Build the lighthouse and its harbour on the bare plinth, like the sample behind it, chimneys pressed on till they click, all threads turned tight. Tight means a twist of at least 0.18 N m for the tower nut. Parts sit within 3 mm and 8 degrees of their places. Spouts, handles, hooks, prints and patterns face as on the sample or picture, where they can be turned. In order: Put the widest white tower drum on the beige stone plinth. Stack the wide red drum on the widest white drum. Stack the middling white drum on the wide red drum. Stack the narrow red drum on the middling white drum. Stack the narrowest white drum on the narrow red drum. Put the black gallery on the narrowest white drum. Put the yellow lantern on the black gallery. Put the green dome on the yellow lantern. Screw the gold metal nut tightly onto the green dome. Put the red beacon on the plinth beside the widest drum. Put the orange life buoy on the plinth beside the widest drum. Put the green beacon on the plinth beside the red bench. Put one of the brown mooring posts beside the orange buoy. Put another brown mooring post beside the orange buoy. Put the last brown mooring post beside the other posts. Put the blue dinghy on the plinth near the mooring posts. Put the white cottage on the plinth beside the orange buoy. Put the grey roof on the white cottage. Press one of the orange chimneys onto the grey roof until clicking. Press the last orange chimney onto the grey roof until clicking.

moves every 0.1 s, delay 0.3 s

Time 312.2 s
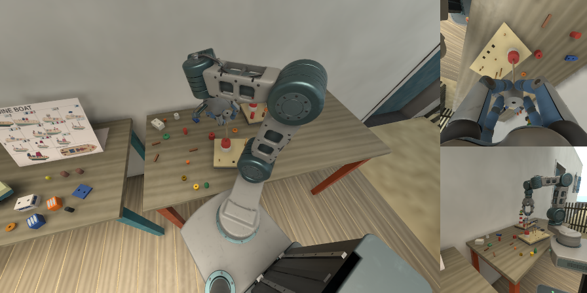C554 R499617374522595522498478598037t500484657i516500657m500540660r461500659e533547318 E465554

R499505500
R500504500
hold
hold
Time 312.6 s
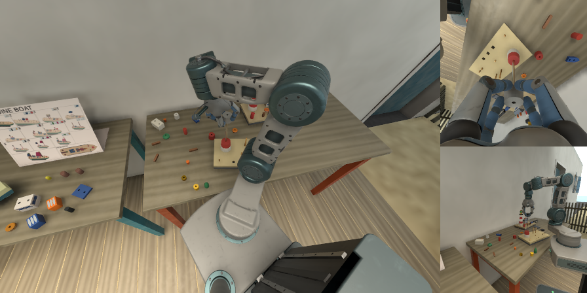C554 R499620374521596521498479598037t500484657i516500657m500540660r461500659e535547317 E465554

hold
R500511501
R500523500
R500529500
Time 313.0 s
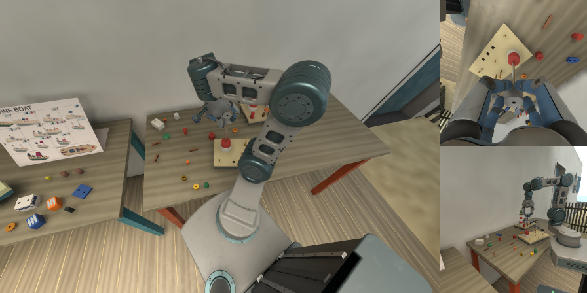C554 R499620374521596521498479598037t500484657i516500657m500540660r461500659e535547317 E465554

R500530500
R500531500
R500531500
R500531500
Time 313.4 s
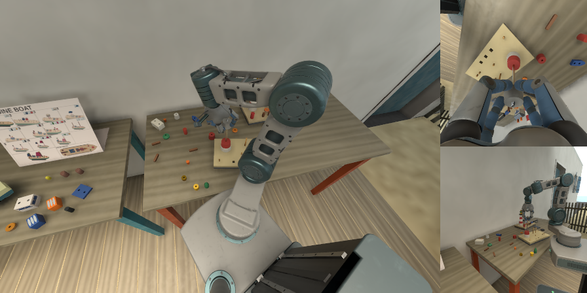C554 R499632374521595521498479598037t500484657i516500657m500540660r461500659e534547317 E465554

R500531500
R500531500
R500530500
R500526500
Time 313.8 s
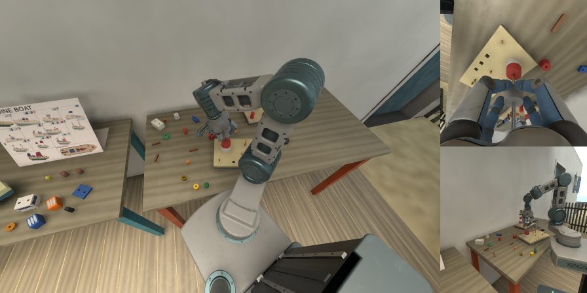C554 R499644374521596521498479598037t500484657i516500657m500540660r461500659e531547319 E465554

R500521500e492504509
R500512500
R501504500
hold
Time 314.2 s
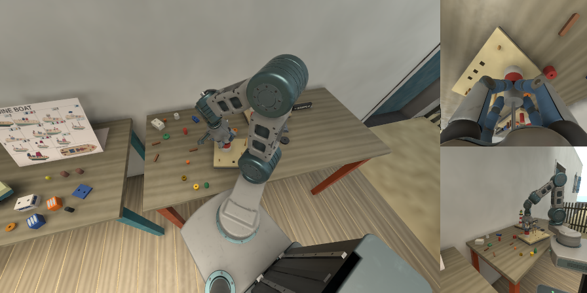C554 R499656374521596520498479598037t500484657i516500657m500540660r461500660e525547323 E465554

R500500500
Rm500510500r490500500
hold
Rm500510500r490500500
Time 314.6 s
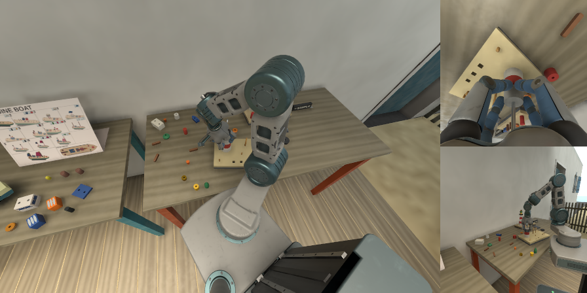C554 R499658374521596521498479598037t500484657i516500657m500540660r461500660e524548325 E465554

Rm500507499r493500499
Rm500502499r498500499
hold
Rm500498499r501500499
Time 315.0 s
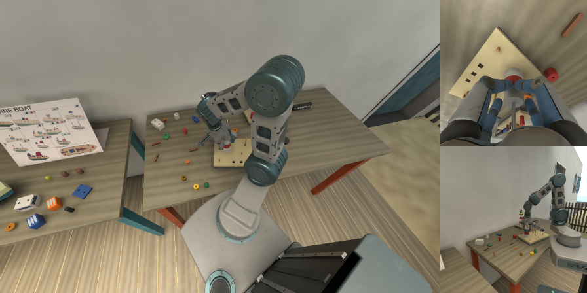C554 R499658374521596521498479598047t500484657i516500657m500550659r450500659e524548324 E465554

Rm500499499r501500499
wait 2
R494490494
R487480489
R474481485500499500500
R462490487500498499500
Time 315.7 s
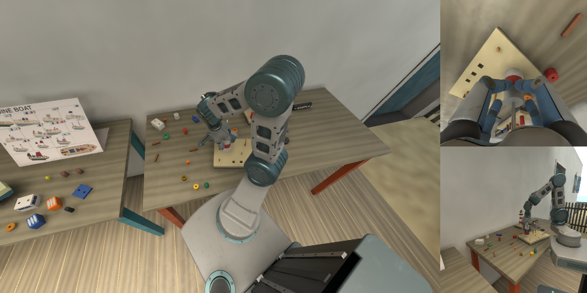C554 R499658373521596521498479598046t500484657i516500657m500549658r451500658e524548324 E465554

R454504504500496499500
R454516525501493499500
R463524540501491499500
R475526547501491499500
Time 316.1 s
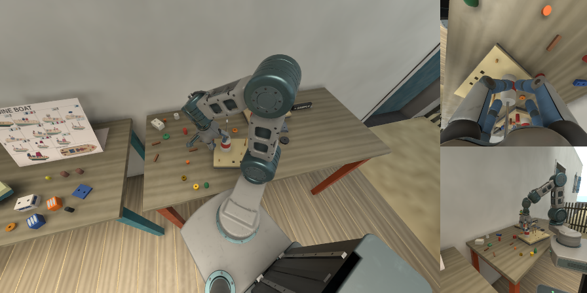C554 R486652369521595522496479598046t500484657i516500657m500549658r451500658e523547323 E465554

R496525549501491500500
R514523549502491500500
R526520542502493501500
R527517533501494500500e512512517
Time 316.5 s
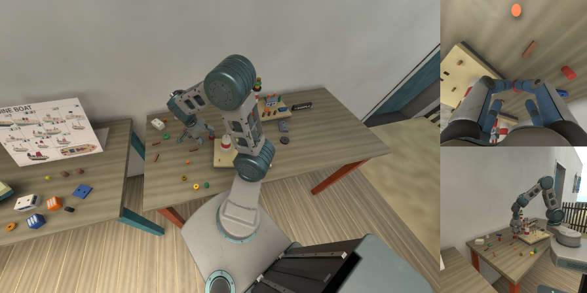C554 R472662386520595524483479596046t500484657i516500657m500549658r451500658e502552334 E465554

R522514524501496500500e511511513
R516513515e505506510
R507508508501499500500
R502503503501499500500
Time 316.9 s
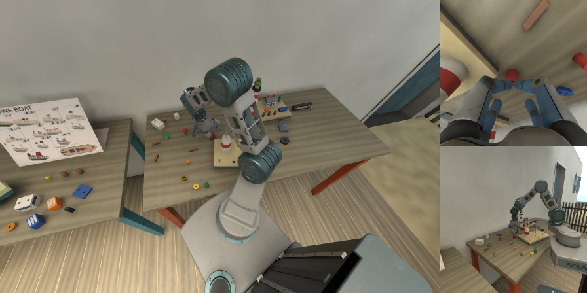C554 R482670402518595527474478594046t500484657i516500657m500549658r451500658e502558344 E465554

R501500500
hold
hold
R496502491
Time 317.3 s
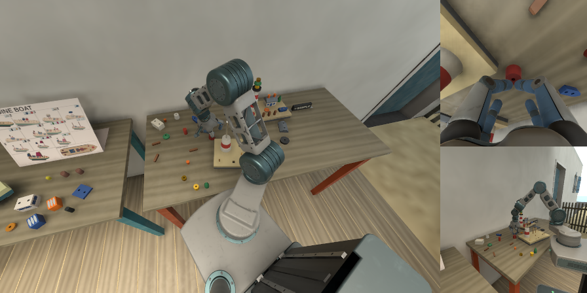C554 R484673405517594528472477593046t500484657i516500657m500549658r451500658e502560348 E465554

R491505484
R490512484
R493518488
R497520493
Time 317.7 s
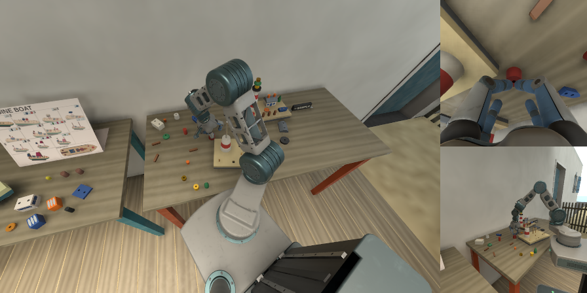C554 R483674402517594528472477593046t500484657i516500657m500549658r451500658e502560347 E465554

R499517498
R501510500
hold
hold
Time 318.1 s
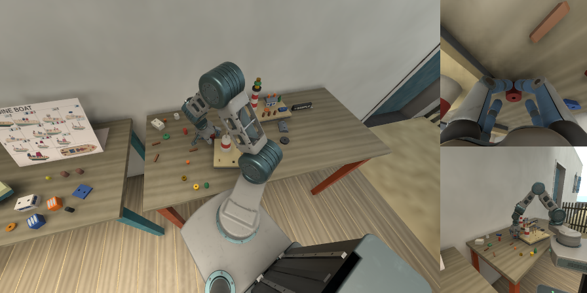C554 R481681398517594528472477593046t500484657i516500657m500549658r451500658e497562347 E465554

hold
Rm500490500r509500500
Rm500493501r507500501
Rm500493501r507500501
Rm500492500r508500500
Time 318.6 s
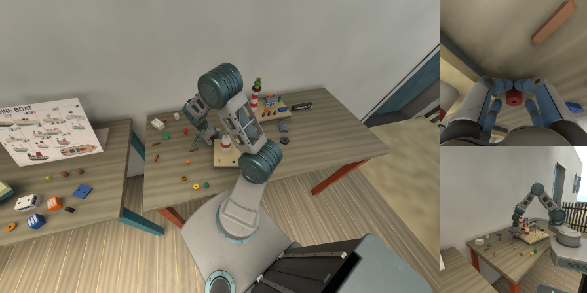C554 R481683398517594528472477593046t500484657i516500657m500549658r451500658e496563348 E465554

Rm500491500r509500500
Rm500491499r509500499
Rm500491499r509500499
Rm500490498r510500498
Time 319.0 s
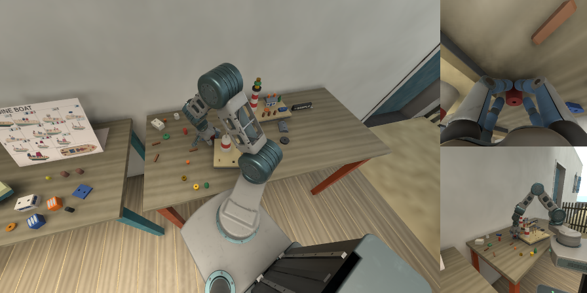C554 R481683398517594528472477593037t500484657i516500657m500541659r459500659e496563348 E465554

hold
R500501500m500491498
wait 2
R500488500
R500472500
R500457500
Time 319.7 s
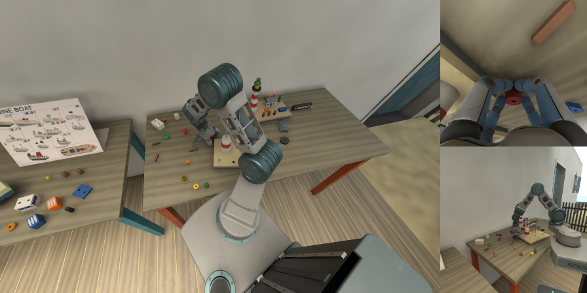C554 R481683398517594529472477593032t500484657i516500657m500536659r464500659e496563348 E465554

R500447500
R500441500
R500439499
R502438497
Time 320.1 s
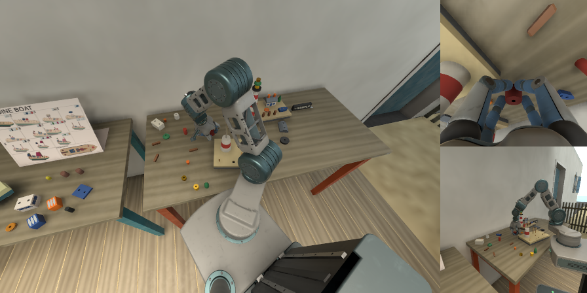C554 R481669398517594529472477593033t500484657i516500657m500536659r465500659e501558344 E465554

R506439493
R513443484
R520448476
R526456468
